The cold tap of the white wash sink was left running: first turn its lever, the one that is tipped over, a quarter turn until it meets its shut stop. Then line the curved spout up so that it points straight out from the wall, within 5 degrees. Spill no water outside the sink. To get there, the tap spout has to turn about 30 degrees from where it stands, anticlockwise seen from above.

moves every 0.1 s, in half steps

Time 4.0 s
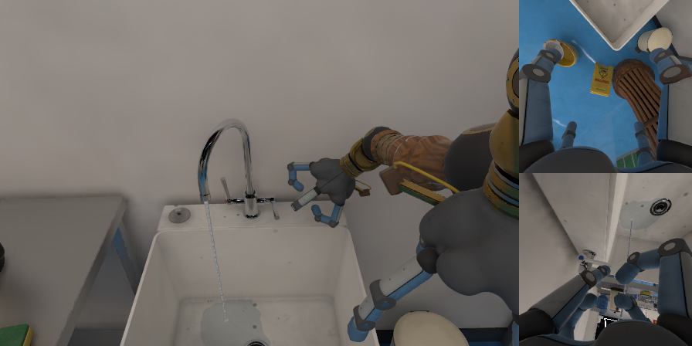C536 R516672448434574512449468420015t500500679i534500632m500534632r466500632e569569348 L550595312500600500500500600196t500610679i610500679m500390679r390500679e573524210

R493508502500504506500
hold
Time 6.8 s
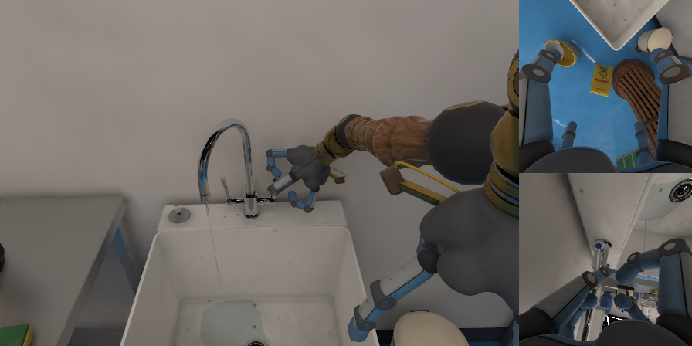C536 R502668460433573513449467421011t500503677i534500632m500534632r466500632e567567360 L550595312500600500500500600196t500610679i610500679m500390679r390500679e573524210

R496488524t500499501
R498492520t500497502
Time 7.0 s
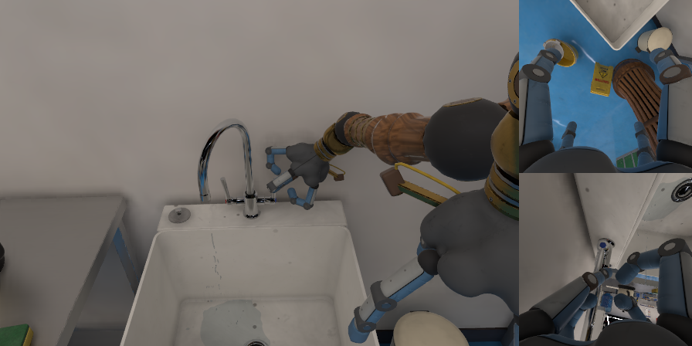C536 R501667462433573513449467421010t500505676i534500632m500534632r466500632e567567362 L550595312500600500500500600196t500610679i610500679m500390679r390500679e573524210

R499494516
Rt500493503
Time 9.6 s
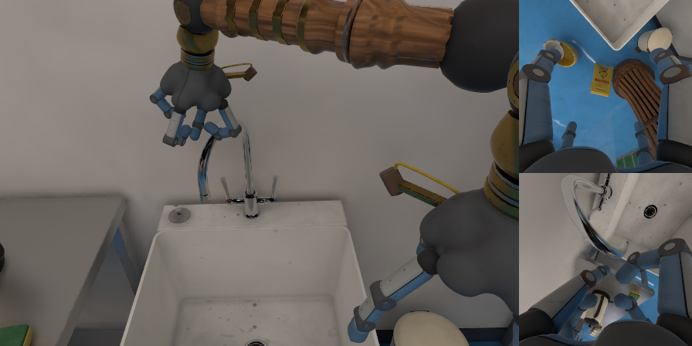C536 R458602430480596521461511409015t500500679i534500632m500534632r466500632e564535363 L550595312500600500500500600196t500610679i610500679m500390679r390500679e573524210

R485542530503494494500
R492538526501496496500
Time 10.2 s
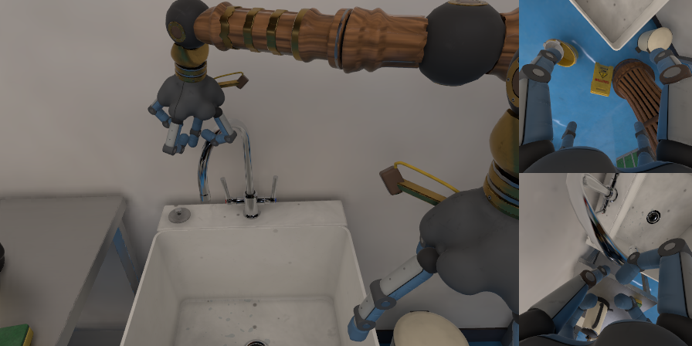C536 R455610436483596521464514408015t500499679i534500632m500534632r466500632e565542381 L550595312500600500500500600196t500610679i610500679m500390679r390500679e573524210

hold
R517500494
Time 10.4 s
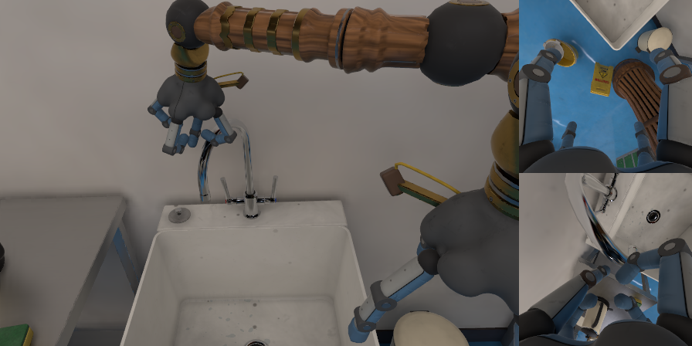C536 R455610436483596521464514408015t500499679i534500632m500534632r466500632e565542381 L550595312500600500500500600196t500610679i610500679m500390679r390500679e573524210

R528502491
R532500484
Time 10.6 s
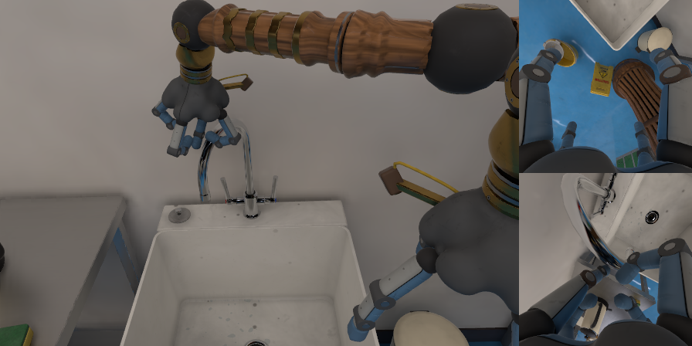C536 R458611435483596521464513408015t500499679i534500632m500534632r466500632e564541374 L550595312500600500500500600196t500610679i610500679m500390679r390500679e573524210

R533496479
R539494476
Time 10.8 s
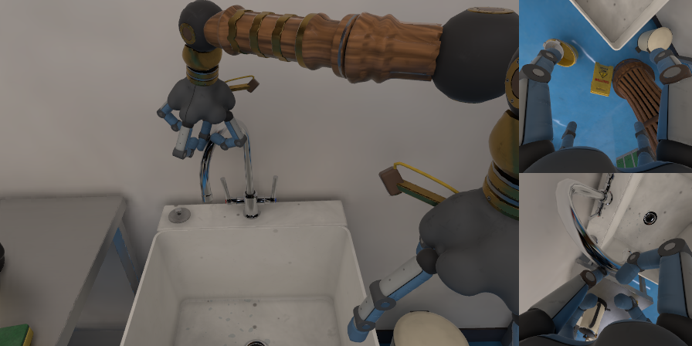C536 R461611433482596521464513408015t500499679i534500632m500534632r466500632e564540366 L550595312500600500500500600196t500610679i610500679m500390679r390500679e573524210

R542492476
R545492476
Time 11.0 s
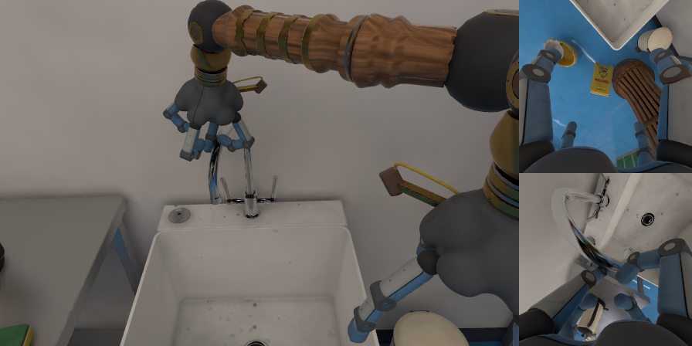C536 R465610430482596521464513408015t500500679i534500632m500534632r466500632e565539357 L550595312500600500500500600196t500610679i610500679m500390679r390500679e573524210

R548494479t500501500
R548498482
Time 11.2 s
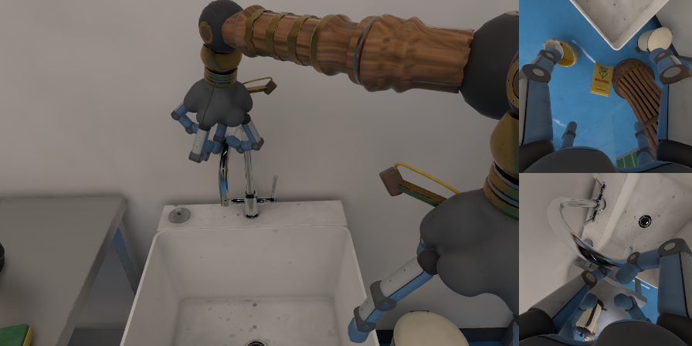C536 R469610428482596521464513408015t500500679i534500632m500534632r466500632e566537350 L550595312500600500500500600196t500610679i610500679m500390679r390500679e573524210

R544498486
R535496492t500499500
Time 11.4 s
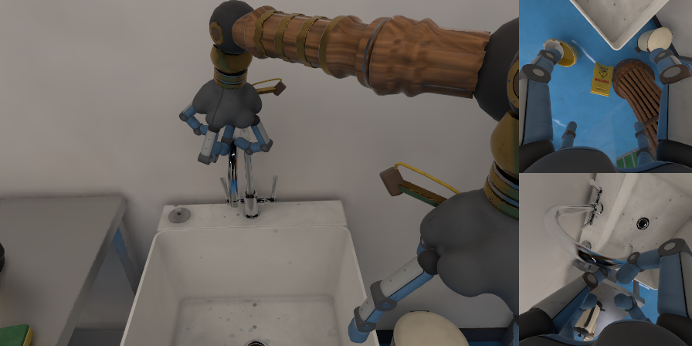C536 R474610427482596521464513408014t500501679i534500632m500534632r466500632e567537344 L550595312500600500500500600196t500610679i610500679m500390679r390500679e573524210

R530496495
R524498495t500499500
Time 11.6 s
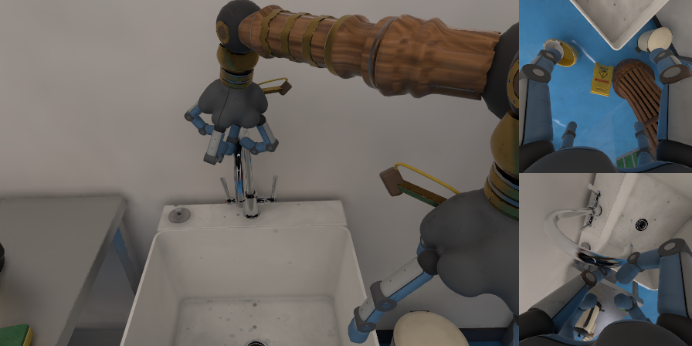C536 R477610426482596521464513408014t500500678i534500632m500534632r466500632e568536341 L550595312500600500500500600196t500610679i610500679m500390679r390500679e573524210

R520498497
hold
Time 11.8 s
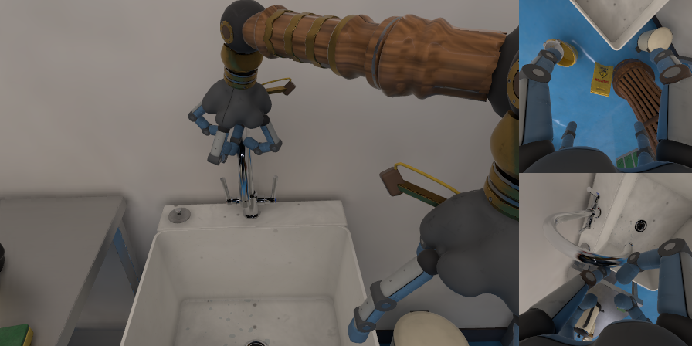C536 R479610426482596521464514408014t500500678i534500632m500534632r466500632e568535340 L550595312500600500500500600196t500610679i610500679m500390679r390500679e573524210

hold
Rt500499501
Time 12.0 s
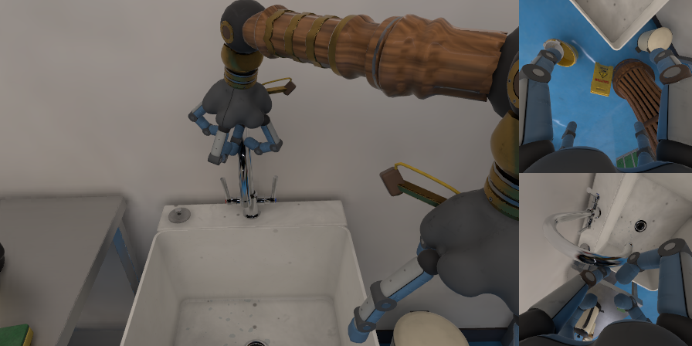C536 R479610426483596521464514408015t500500678i534500632m500534632r466500632e568535340 L550595312500600500500500600196t500610679i610500679m500390679r390500679e573524210

hold
R504494498
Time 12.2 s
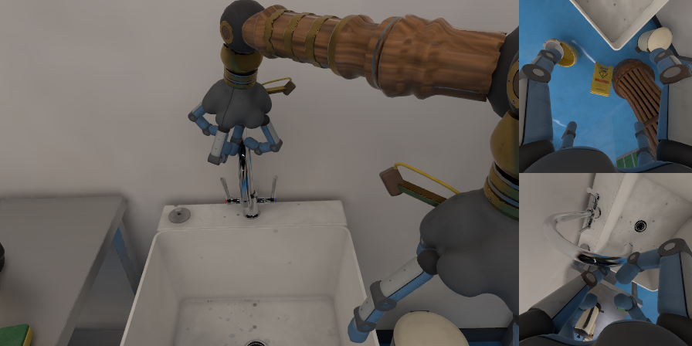C536 R479610426483596521464514408015t500500679i534500632m500534632r466500632e568536340 L550595312500600500500500600196t500610679i610500679m500390679r390500679e573524210

R501474493
R500448486
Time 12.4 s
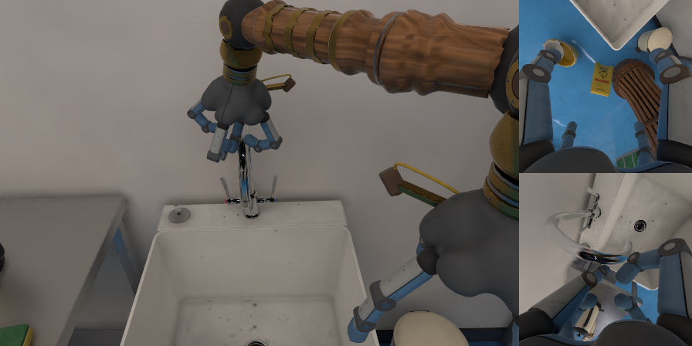C536 R478607425483596521464514408015t500499679i534500632m500534632r466500632e568534339 L550595312500600500500500600196t500610679i610500679m500390679r390500679e573524210

R505422480
R514408480t500501499
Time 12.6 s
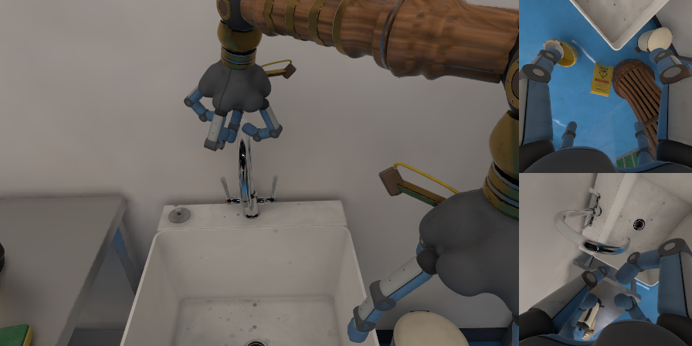C536 R479598423483596521464514408015t500499679i534500632m500534632r466500632e569530338 L550595312500600500500500600196t500610679i610500679m500390679r390500679e573524210

R522402483
R526404484
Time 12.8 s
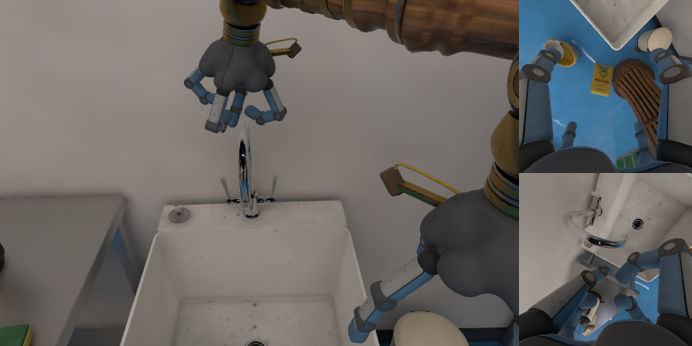C536 R481587421482596521464514408014t500500678i534500632m500534632r466500632e571525335 L550595312500600500500500600196t500610679i610500679m500390679r390500679e573524210

R524418487
R521438490
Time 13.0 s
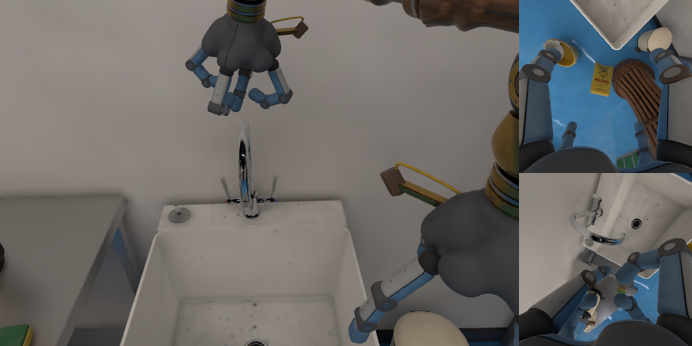C536 R484579419482596521464514408014t500500678i534500632m500534632r466500632e572520333 L550595312500600500500500600196t500610679i610500679m500390679r390500679e573524210

R511466494
R504488498
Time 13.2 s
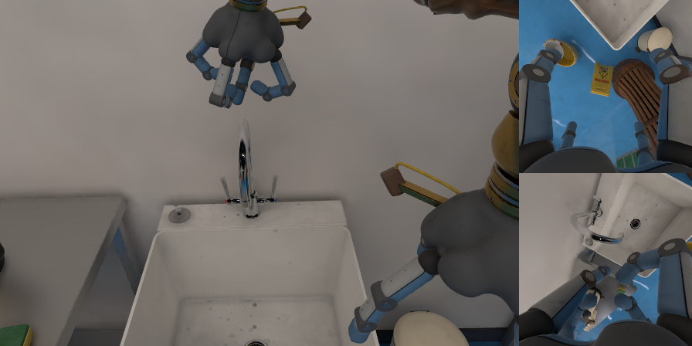C536 R484576419482596521464514408014t500500678i534500632m500534632r466500632e573518332 L550595312500600500500500600196t500610679i610500679m500390679r390500679e573524210

hold
hold
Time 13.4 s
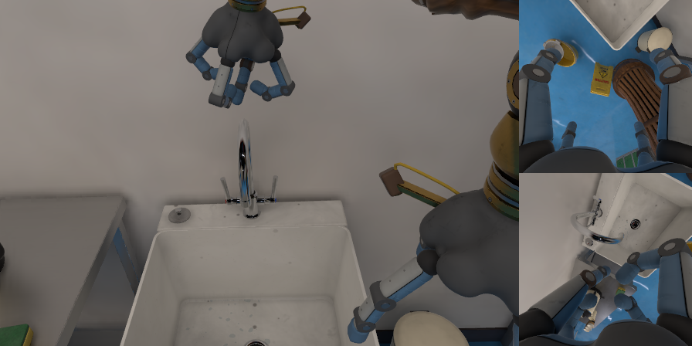C536 R484576419483596521464514408014t500500678i534500632m500534632r466500632e573518333 L550595312500600500500500600196t500610679i610500679m500390679r390500679e573524210

R504498501
hold
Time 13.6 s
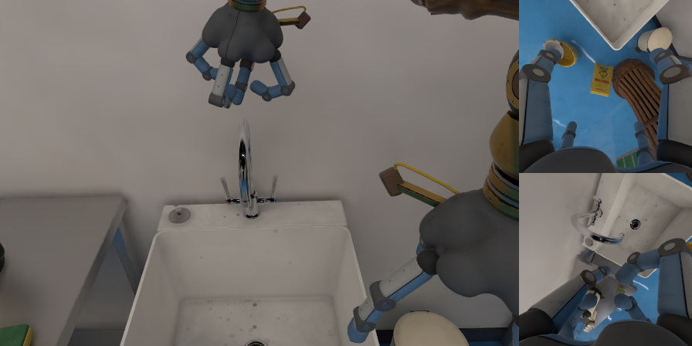C536 R484576419483596521464514408014t500500678i534500632m500534632r466500632e573518333 L550595312500600500500500600196t500610679i610500679m500390679r390500679e573524210

R506496500
R506496500
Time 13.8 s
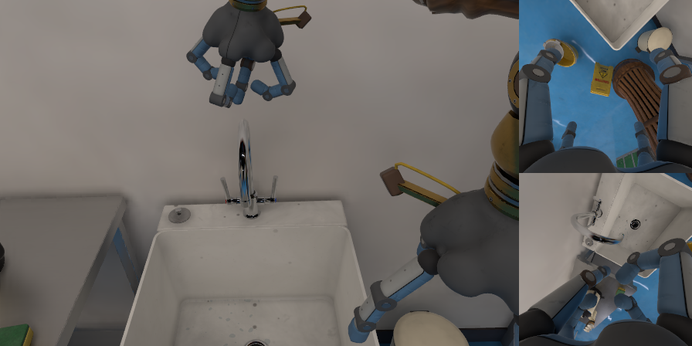C536 R484576419483596521464514408014t500500678i534500632m500534632r466500632e573517333 L550595312500600500500500600196t500610679i610500679m500390679r390500679e573524210

hold
hold
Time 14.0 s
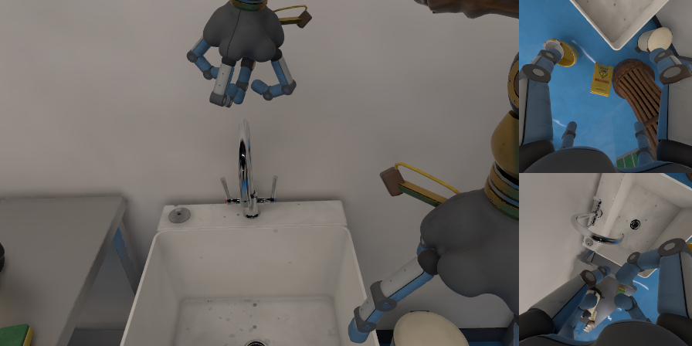C536 R485576419483596521464514408014t500500678i534500632m500534632r466500632e573517333 L550595312500600500500500600196t500610679i610500679m500390679r390500679e573524210

Rt500499501i500500501m500500501r499500501
Rt500483507i504500513m500504513r495500513
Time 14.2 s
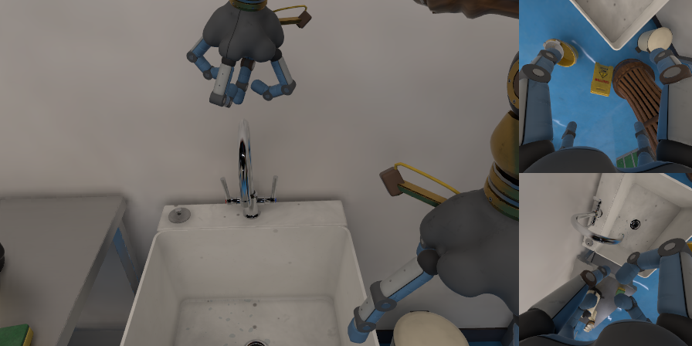C536 R484576419483596521464514408016t500499679i534500633m500535633r466500633e573517333 L550595312500600500500500600196t500610679i610500679m500390679r390500679e573524210

Rt500448513i524500537m500524537r476500537
Rt500421507i555500544m500555544r445500544
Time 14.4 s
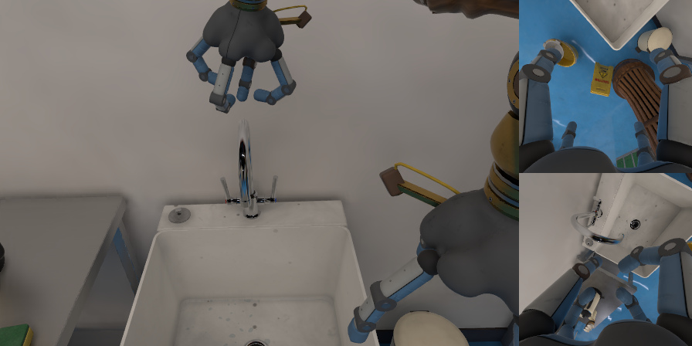C536 R484576419483596521464514408043t500478687i540500650m500541650r459500650e573517333 L550595312500600500500500600196t500610679i610500679m500390679r390500679e573524210

Rt500416493i568500529m500567529r433500529
Rt500446489
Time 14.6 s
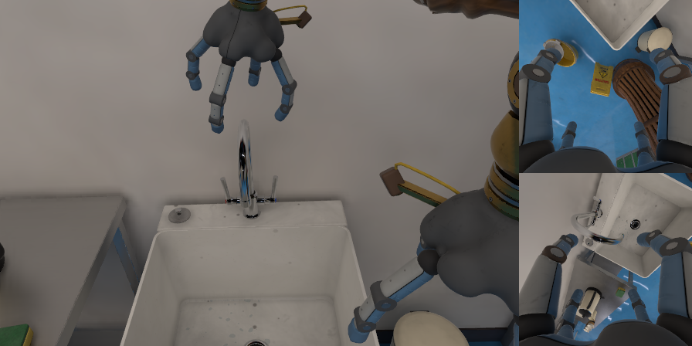C536 R484576419483596521464514408169t500408685i597500681m500596680r404500681e573517333 L550595312500600500500500600196t500610679i610500679m500390679r390500679e573524210

Rt500471490i524500499m500524499r476500499
hold
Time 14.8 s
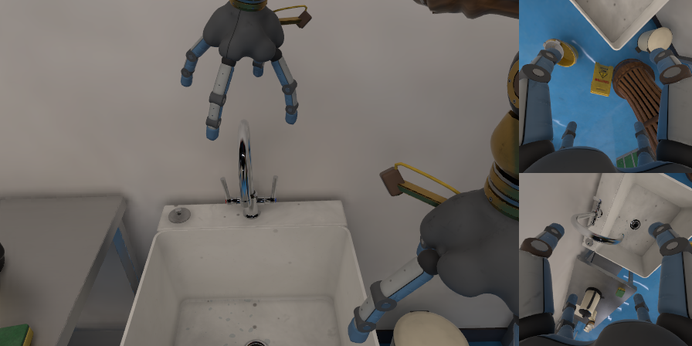C536 R484576419483596521464514408193t500395681i608500679m500607679r393500679e573517333 L550595312500600500500500600196t500610679i610500679m500390679r390500679e573524210

hold
Rt500498500
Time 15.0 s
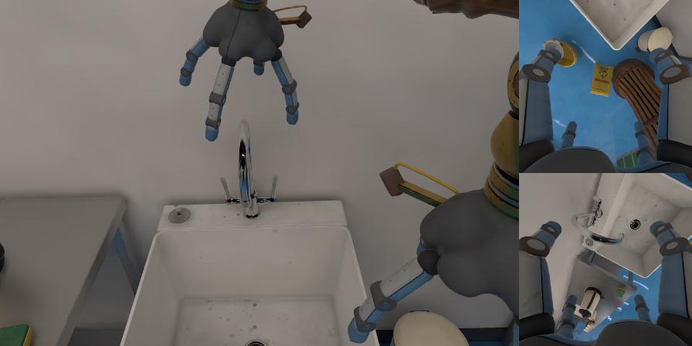C536 R484576419483596521464514408195t500390679i610500679m500610679r390500679e573517333 L550595312500600500500500600196t500610679i610500679m500390679r390500679e573524210

Rt500499500
hold
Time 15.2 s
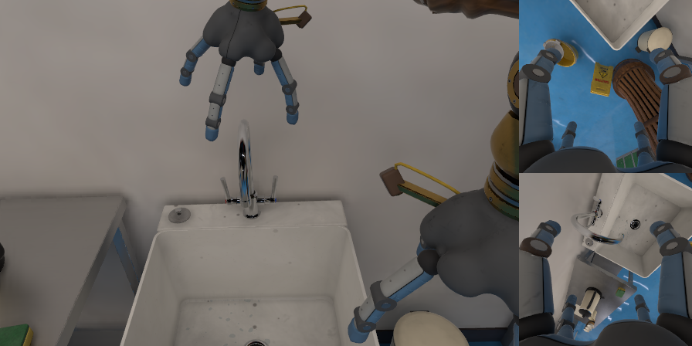C536 R484576419483596521464514408195t500389679i610500679m500610679r390500679e573517333 L550595312500600500500500600196t500610679i610500679m500390679r390500679e573524210

Rt500501500
hold
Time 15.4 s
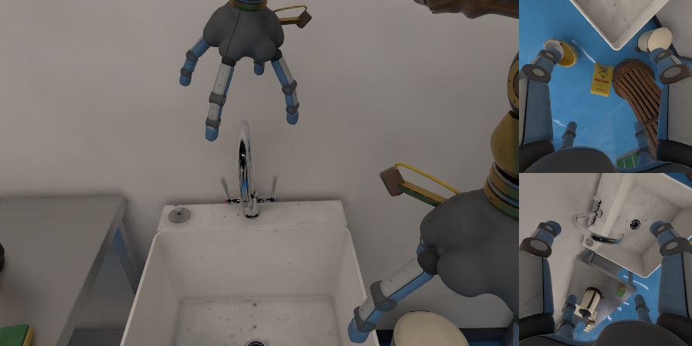C536 R484576419483596521464514408195t500390679i610500679m500610679r390500679e573517333 L550595312500600500500500600196t500610679i610500679m500390679r390500679e573524210

hold
hold
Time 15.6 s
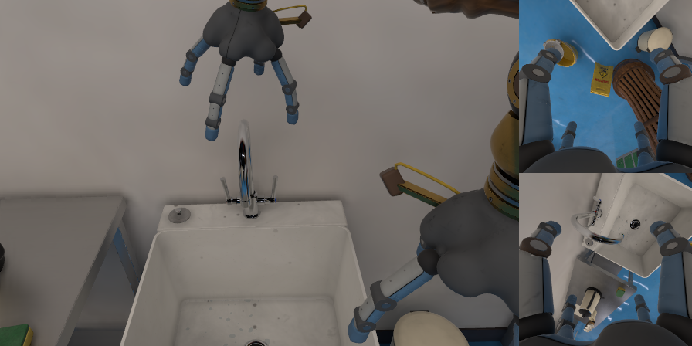C536 R484576419483596521464514408195t500390679i610500679m500610679r390500679e573517333 L550595312500600500500500600196t500610679i610500679m500390679r390500679e573524210

hold
hold
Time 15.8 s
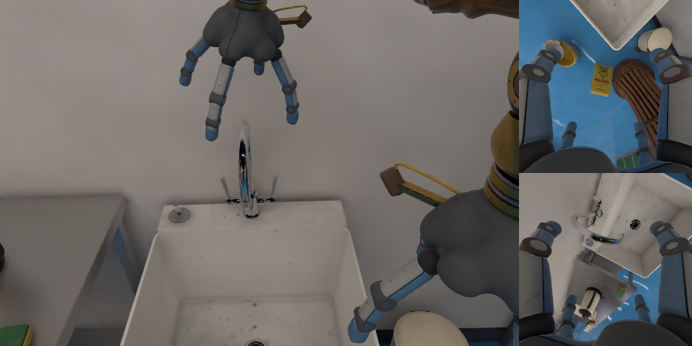C536 R484576419483596521464514408195t500390679i610500679m500610679r390500679e573517333 L550595312500600500500500600196t500610679i610500679m500390679r390500679e573524210

hold
hold
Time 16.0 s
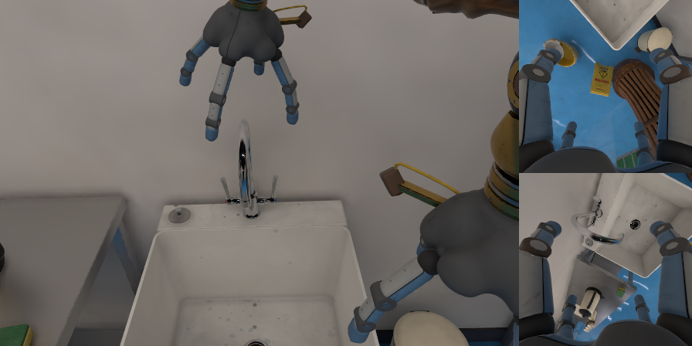C536 R484576419483596521464514408195t500390679i610500679m500610679r390500679e573517333 L550595312500600500500500600196t500610679i610500679m500390679r390500679e573524210

hold
hold
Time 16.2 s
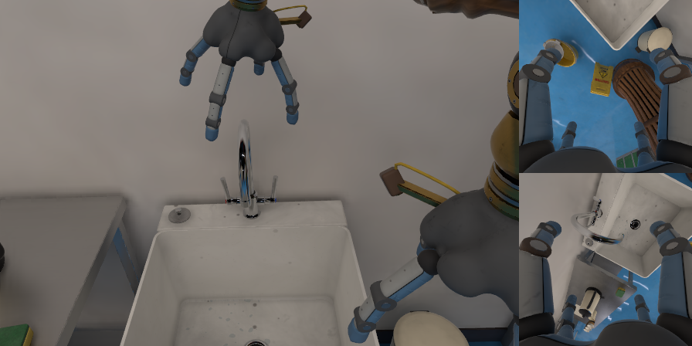C536 R484576419483596521464514408195t500390679i610500679m500610679r390500679e573517333 L550595312500600500500500600196t500610679i610500679m500390679r390500679e573524210

done
